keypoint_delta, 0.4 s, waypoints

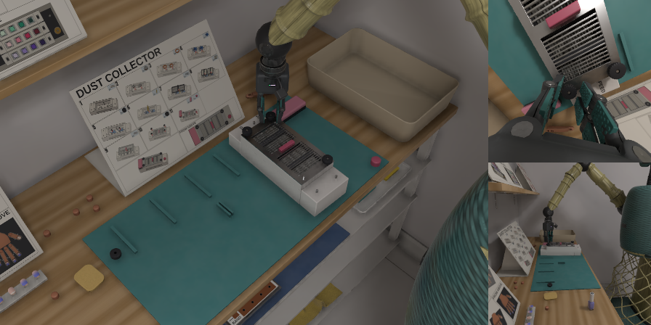R 66 1014 1050, 0 100 0, -100 0 2, 31. Base. Camera 1124, 0 76 65, 100 0 0

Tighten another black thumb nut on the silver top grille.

R500501499479500543521500458 B500500500
